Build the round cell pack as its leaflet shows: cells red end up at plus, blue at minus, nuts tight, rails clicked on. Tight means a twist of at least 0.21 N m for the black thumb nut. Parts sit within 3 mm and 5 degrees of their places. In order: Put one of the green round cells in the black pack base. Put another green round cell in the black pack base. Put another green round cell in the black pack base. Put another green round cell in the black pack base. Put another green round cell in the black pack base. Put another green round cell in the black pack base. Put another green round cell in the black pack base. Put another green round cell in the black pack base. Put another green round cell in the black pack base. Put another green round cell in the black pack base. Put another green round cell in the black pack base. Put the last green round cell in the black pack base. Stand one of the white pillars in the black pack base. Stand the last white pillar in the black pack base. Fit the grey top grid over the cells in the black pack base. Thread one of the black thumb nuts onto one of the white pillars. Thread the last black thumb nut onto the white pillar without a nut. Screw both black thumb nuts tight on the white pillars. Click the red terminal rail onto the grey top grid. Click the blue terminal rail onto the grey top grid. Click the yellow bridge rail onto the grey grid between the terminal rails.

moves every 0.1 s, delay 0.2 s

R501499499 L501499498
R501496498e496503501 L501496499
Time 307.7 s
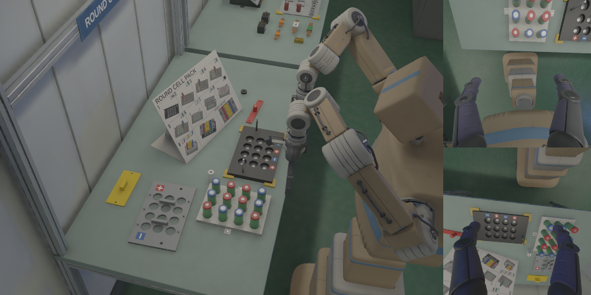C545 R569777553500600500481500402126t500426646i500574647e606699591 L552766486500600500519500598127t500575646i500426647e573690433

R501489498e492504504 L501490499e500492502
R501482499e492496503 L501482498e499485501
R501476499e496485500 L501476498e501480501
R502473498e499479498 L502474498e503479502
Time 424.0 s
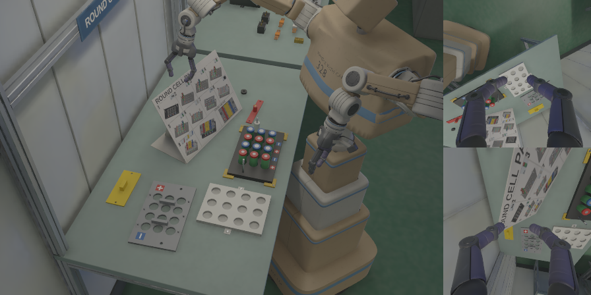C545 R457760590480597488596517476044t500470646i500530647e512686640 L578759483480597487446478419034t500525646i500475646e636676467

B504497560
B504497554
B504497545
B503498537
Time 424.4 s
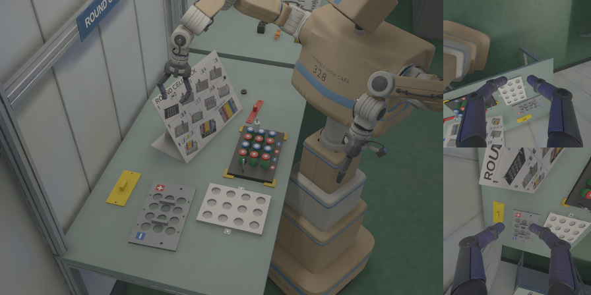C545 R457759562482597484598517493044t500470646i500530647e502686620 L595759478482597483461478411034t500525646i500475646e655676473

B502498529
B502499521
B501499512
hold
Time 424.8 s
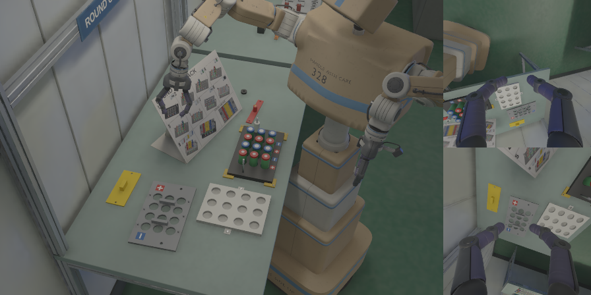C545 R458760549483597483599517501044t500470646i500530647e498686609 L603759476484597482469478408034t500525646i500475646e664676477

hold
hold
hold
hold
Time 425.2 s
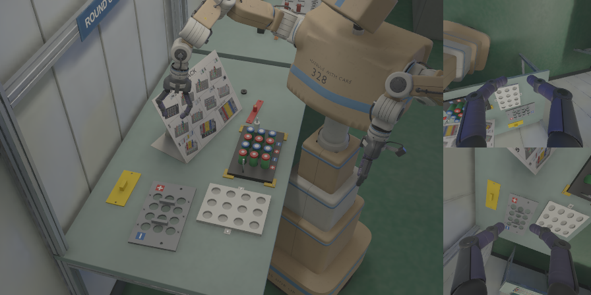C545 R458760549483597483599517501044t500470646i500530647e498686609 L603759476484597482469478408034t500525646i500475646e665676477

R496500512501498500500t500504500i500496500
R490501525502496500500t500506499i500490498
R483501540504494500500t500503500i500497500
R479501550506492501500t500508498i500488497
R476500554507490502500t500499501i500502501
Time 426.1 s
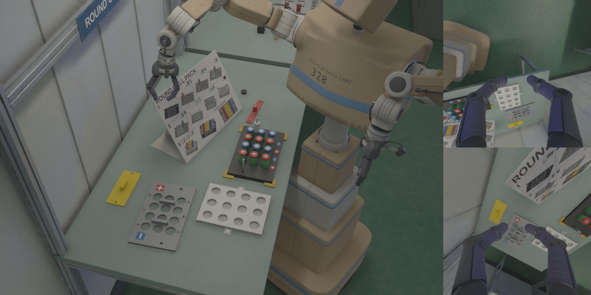C545 R442760582481598492594521527035t500474646i500525647e494686627 L603759476484597482469478408034t500525646i500475646e665676477

R479506555508485509500e496514537
R483515553507486507500e497518536
R487524552507487504500e497525535
R492532548507489501500e497531530
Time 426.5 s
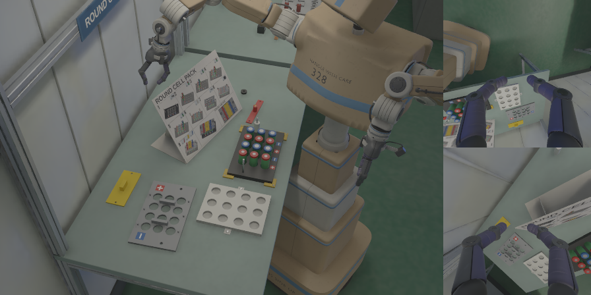C545 R432764606470595497583528548036t500473646i500526647e493692644 L603759476484597482469478408034t500525646i500475646e665676477

R496538545507490500500e497533525
R499542542506491498500e499532521
R501543538506492497500e499530514
R503546537506493497500e499528510
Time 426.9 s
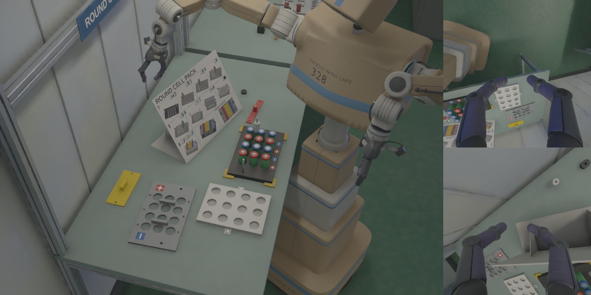C545 R429778623470595501575523562036t500473646i500526647e492705656 L602759477484597482469478408034t500525646i500475646e665676477

R504546536506494496500e500524507
R504545536506494496500e499521504
R504545535506494497500e498522499
R504545535506494497500
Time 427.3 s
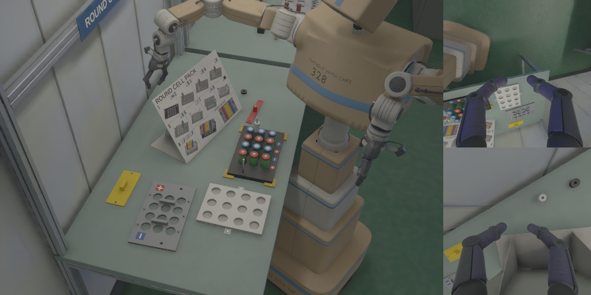C545 R430799640476597507569512571036t500473646i500526647e492716660 L602759477484597482469478408034t500525646i500475646e665677477

R504542532506494497500
R503531524504495498500
R503520516503497499500
R502509508
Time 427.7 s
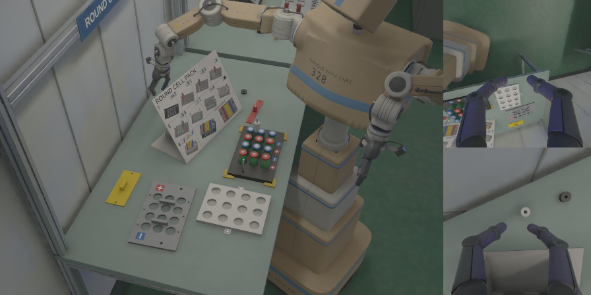C545 R431820656481597514562501578036t500473646i500526647e491724657 L602759476484597482469478408034t500525646i500475646e665677477

R502501503
hold
R502498500
hold
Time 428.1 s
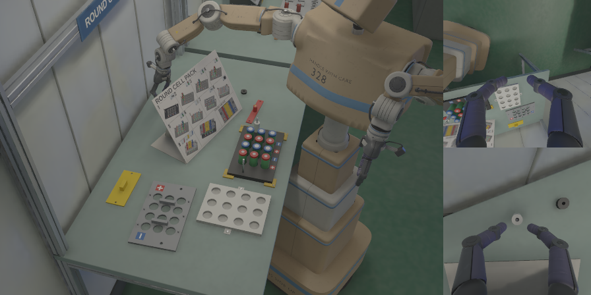C545 R431823658481597515562500579036t500473646i500526647e491726656 L602759476484597482469478408034t500525646i500475646e665676477

hold
R501497499
R501497498
hold
hold
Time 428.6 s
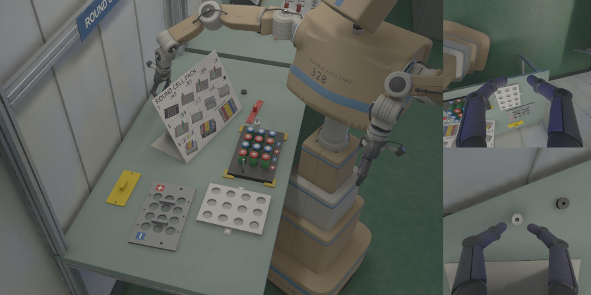C545 R431822658481597515562500579036t500473646i500526647e491726656 L602759476484597482469478408034t500525646i500475646e665676477

hold
R501505501
R500513503500499500500
R498518503
R498519503
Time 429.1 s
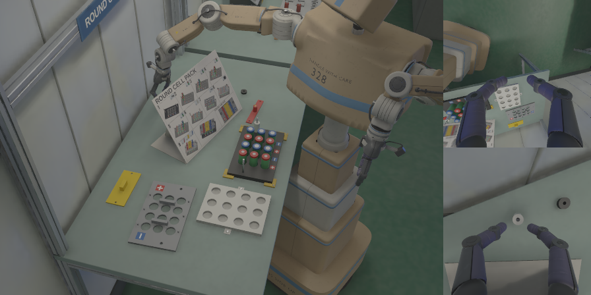C545 R431825658481597515561500579036t500473646i500526647e490728654 L603759476484597482469478408034t500525646i500475646e665676477

R499516503
R499510502
R500504501
hold
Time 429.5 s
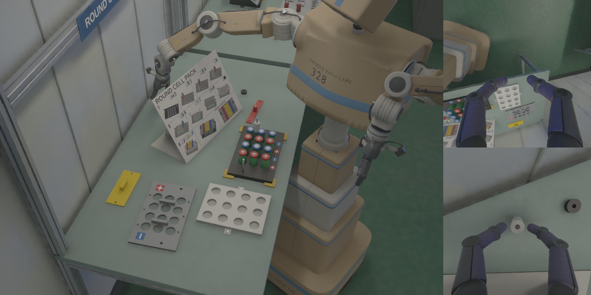C545 R429833659481597515561500579036t500473646i500526647e490734649 L602759476484597482469478408034t500525646i500475646e665676477

hold
hold
Rt500506500i500495500
hold
Rt500506500i500495500
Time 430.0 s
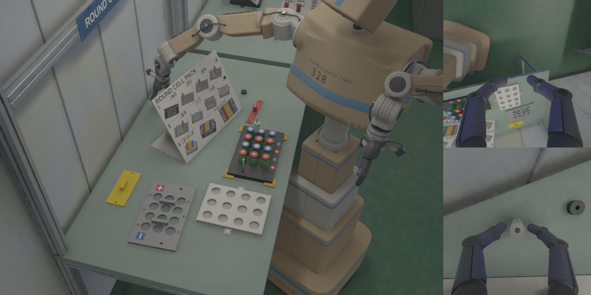C545 R429834659481597515561500579034t500474646i500525647e490735649 L602759476484597482469478408034t500525646i500475646e665676477

Rt500506500i500495500
Rt500506500i500495500
Rt500506500i500495500
Rt500502499i500498499
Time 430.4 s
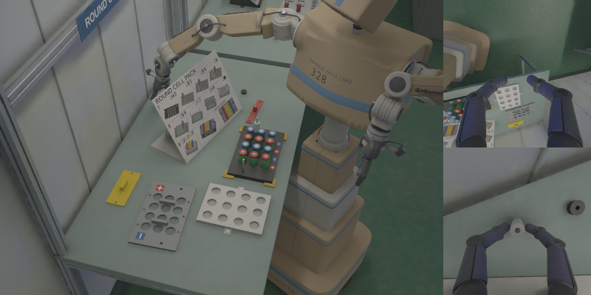C545 R429834659481597515561500579022t500482646i500520647e490735649 L602759476484597482469478408034t500525646i500475646e665676477

Rt500506497i500489496
Rt500512494i500481492
Rt500515493i500477490
R502491499
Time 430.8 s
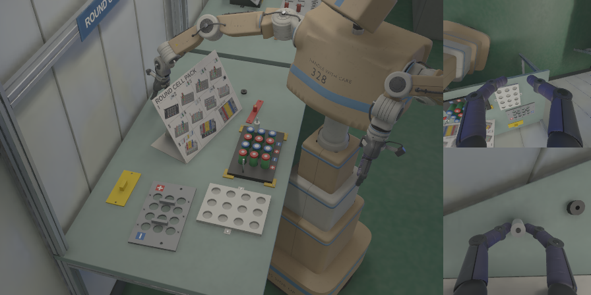C545 R429834659481597515561500579018t500484646i500518647e490735649 L602759476484597482469478408034t500525646i500475646e665676477

R502479498
R500469489500497501500
R496463473500491501500
R493460462501488501500
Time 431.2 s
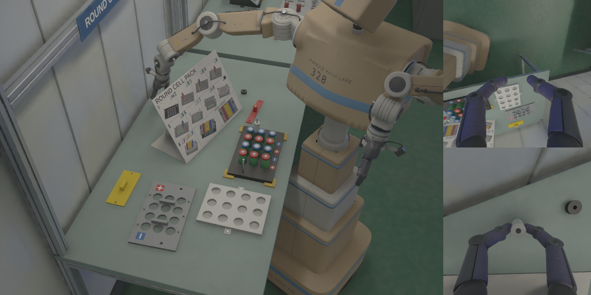C545 R429828658480597515560500580017t500485645i500518646e490729652 L602759476484597482469478408034t500525646i500475646e665676477

R492459457501488502500
R492459455501487502500
R492460456501487502500
R492459456501487503500
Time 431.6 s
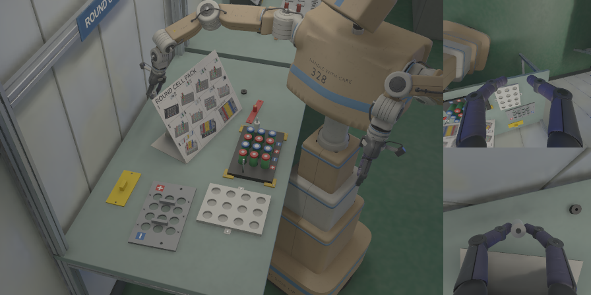C545 R425812641475596511546501589016t500485645i500518646e488720650 L602759476484597482469478408034t500525646i500475646e665676477

R492459456500487502500
R492459456500486502500
R493459455500486502500
R494460454500486502500
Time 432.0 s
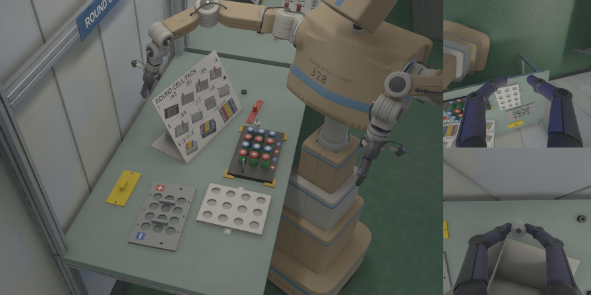C545 R420794622470595506527502596016t500485645i500518646e487712641 L602759476484597482469478408034t500525646i500475646e665676477

R496462454500486502500
R501465452500486502500
R507469450500485501500
R514475448500484500500
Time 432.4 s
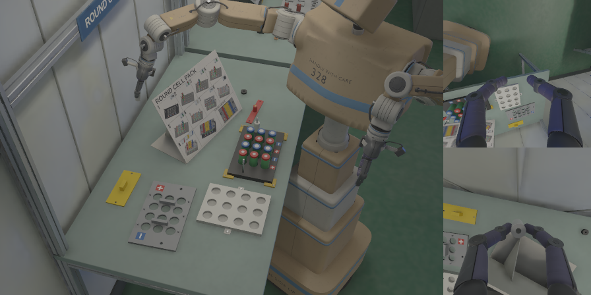C545 R417776599466594499502502600016t500485645i500518646e488705626 L602759476484597482469478408034t500525646i500475646e665676477

R523483447501483498500
R532493452501484497500
R539503457501485496500
R544510464502486496500
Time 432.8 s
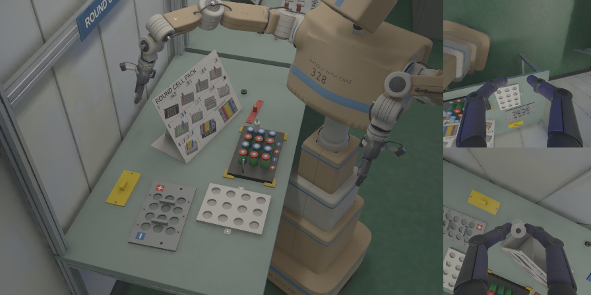C545 R424769578469595493480501598016t500485645i500518646e491700614 L602759476484597482469478408034t500525646i500475646e665676477

R549515469502487496500
R552518475501487497500e499500503
R555520481501488497500e498503505
R556521486501488498500e497507504
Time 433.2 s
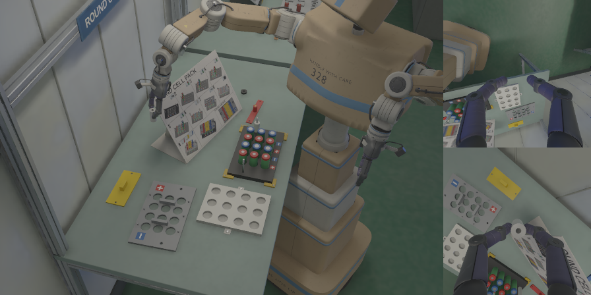C545 R446776561476596489458500591016t500485645i500518646e491700614 L603759476484597482469478408034t500525646i500475646e665676477

R555522489500489498500e497509502
R557524492500490498500
R557524495500490499500
R556523497499490499500
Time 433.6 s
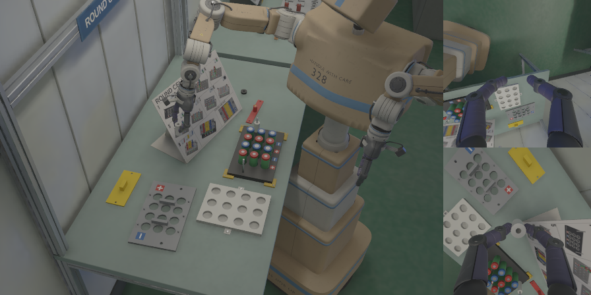C545 R467784556479597487445499584016t500485645i500518646e489703616 L603759476484597482469478408034t500525646i500475646e665676477

R556523498499490499500
R557524498500490499500
R555523498500491499500
R555523498500491499500
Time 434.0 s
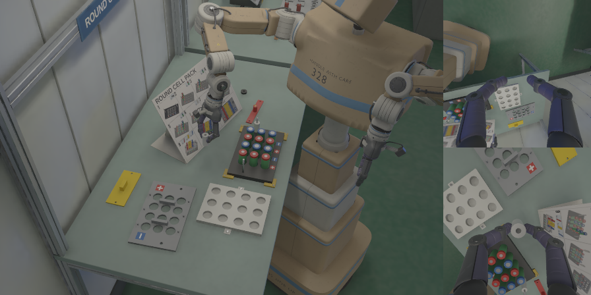C545 R495797554482597484432499573016t500485645i500518646e490708611 L603759476484597482469478408034t500525646i500475646e665676477

R555523498500491499500
R546519498500492500500e512512470
R533513499500494500500e511507477
R521508500500496499500t500513495i500477490
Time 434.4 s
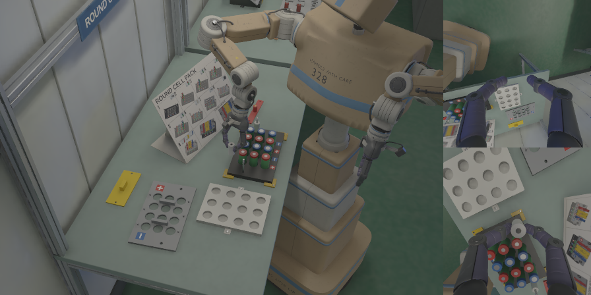C545 R517807553484597481423499564016t500485645i500518646e494714597 L603759476484597482469478408034t500525646i500475646e665676477

R508502501
hold
R500499502
hold
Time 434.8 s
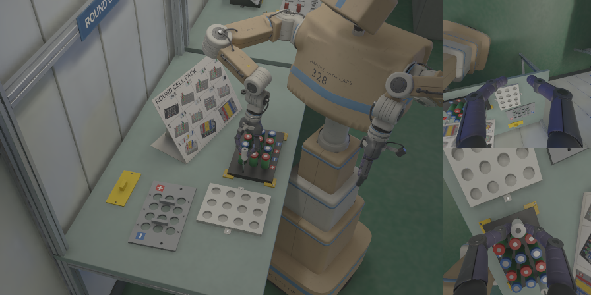C545 R522809552485597481421500561016t500484646i500517646e496715594 L603759476484597482469478408034t500525646i500475646e665677477

R500500502
R499502502
R498503502
R498504502
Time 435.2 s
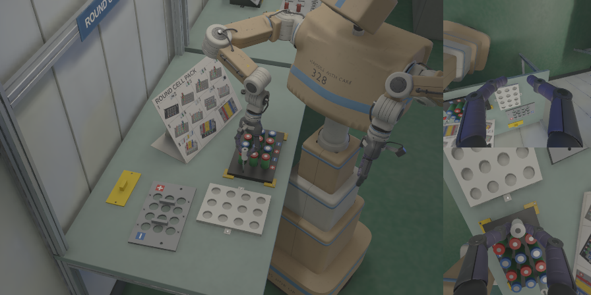C545 R522809552486597481421500561016t500484646i500517646e496716594 L603759476484597482469478408034t500525646i500475646e665677477

R499504502
R500504501
R501504501
R501503501
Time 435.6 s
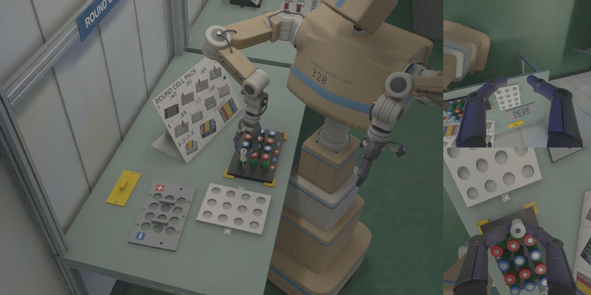C545 R521812553486597481421500561016t500484646i500517646e495718595 L603759476484597482469478408034t500525646i500475646e665677477

hold
hold
hold
hold
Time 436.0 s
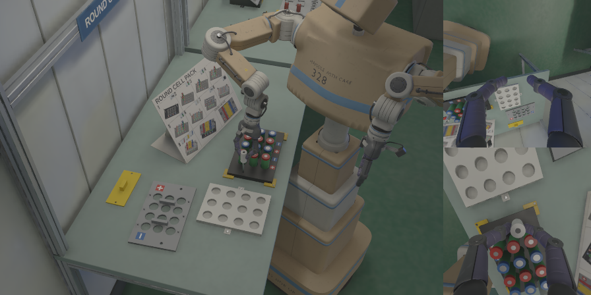C545 R521813553486597481421500561016t500484646i500517646e495719594 L603759476484597482469478408034t500525646i500475646e665677477

R500498502
R500499503
hold
R500499502
hold
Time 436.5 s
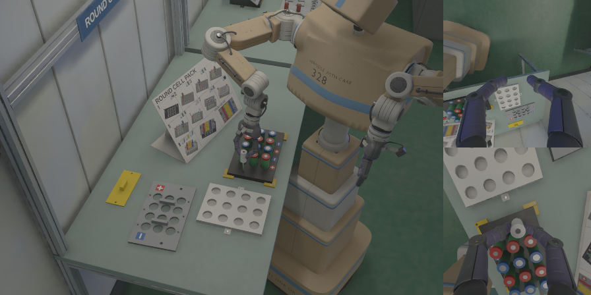C545 R521813553486597481421500561016t500484646i500517646e495719595 L603759476484597482469478408034t500525646i500475646e665677477

hold
R500510502500500501500
R500521501
R500528501
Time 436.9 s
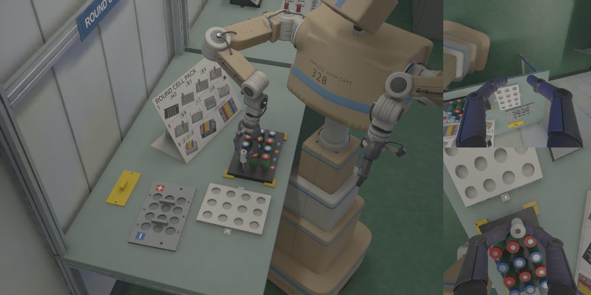C545 R521816553485597481421500561016t500484646i500517646e495720594 L603759476484597482469478408034t500525646i500475646e665677477

R500530502
R500525502
R500518502
R501509502
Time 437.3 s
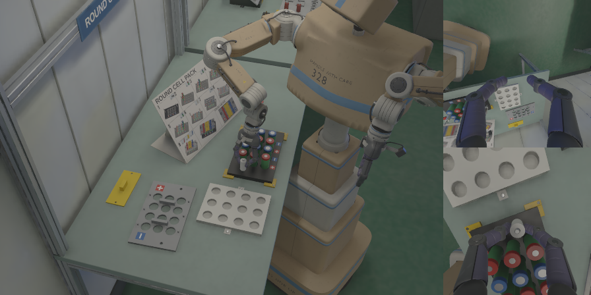C545 R521828553485597481421499561016t500483646i500516646e496729594 L603759476484597482469478408034t500525646i500475646e665677477

hold
hold
R500499502
Rt500512495i500484493 L500500500500499500500t500507500i500493500
Rt500504499i500494498 L501507493501494499500t500519500i500481500
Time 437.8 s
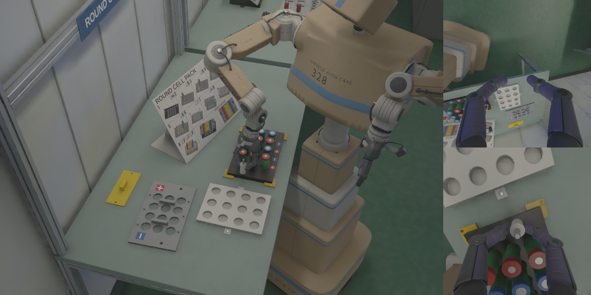C545 R521829553485597481421500561016t500484646i500516646e496731594 L603759476484597482469478408034t500525646i500475646e665677477

R500497502t500499500i500501500 L501516484501488499500t500530500i500470500
R501492503t500497500i500503500 L501527472502481498500t500534500i500465500
R503484504t500496500i500505500 L502534464503475498500t500523500
R505468506t500493499i500508500 L503538459504472498500t500513500
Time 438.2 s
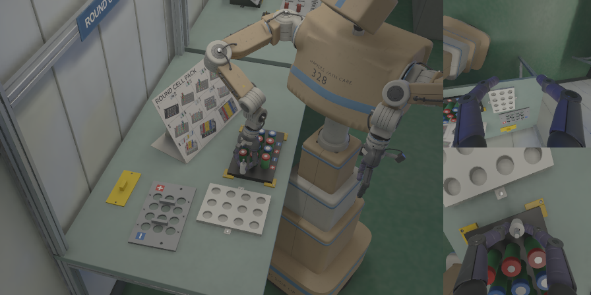C545 R521828553485597481421500561021t500481647i500518646e496730594 L603766469489598482485481403091t500554646i500448647e661681474

R506453507i500506500 L504539459504472499500e484525487
R503443506500501500500t500496500 L507541459504471500500t500502500e485527488
R499439504t500499500e501443507 L509540460503470500500t500499500e487533488
R495437505500503499500e503439515 L513541461504470500500e490540488
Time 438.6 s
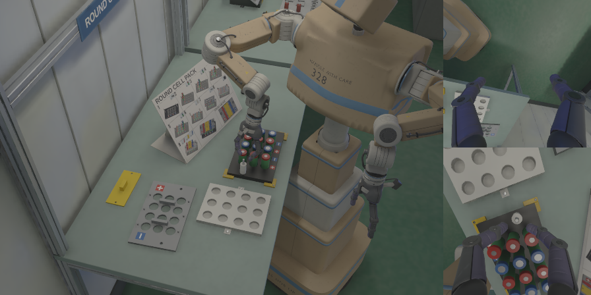C545 R523810555485597480421500561034t500474646i500525646e495717595 L605784450499599487526488404117t500568646i500434646e655692468

R490435507500505499500e505439525 L517542462504469501500t500499500
R486437509501507499500e505447533 L521542464503469502500e496541492
R482440512500508498500e505459539 L524541467503470503500
R477442515500510498500e506463545 L527541471503471503500
